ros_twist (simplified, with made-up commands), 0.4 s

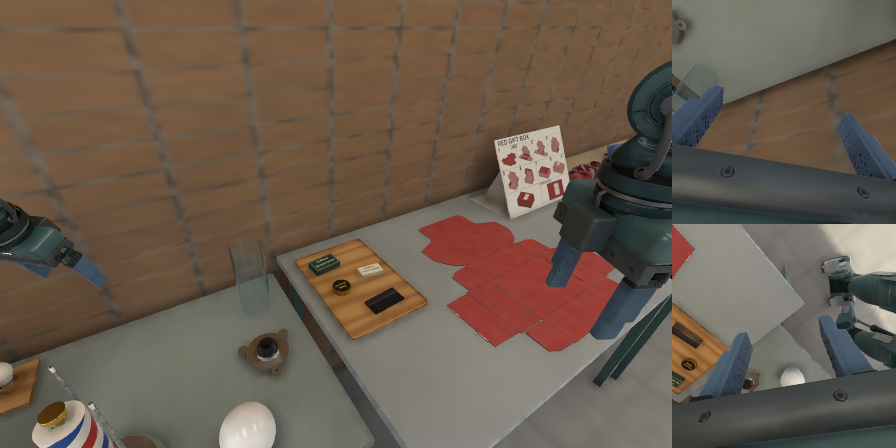R 330 -311 431, -1 0 -100, -100 9 0, 64. L 621 407 301, 32 -11 -94, 32 95 0, 108. Base. Head -8 32. Camera 118 -12 685, 84 -12 -53, -14 -99 0

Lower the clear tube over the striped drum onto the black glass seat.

right_twist: {linear: {x: 0.000, y: 0.000, z: 0.000}, angular: {x: 0.00, y: 0.00, z: 0.00}}
right_gripper: {position: 0.064}
left_twist: {linear: {x: 0.000, y: 0.000, z: 0.000}, angular: {x: 0.00, y: 0.00, z: 0.00}}
left_gripper: {position: 0.108}
cmd_vel: {linear: {x: 0.005, y: 0.002}, angular: {z: -0.042}}
head: {pan: 0.00, tilt: 0.00}
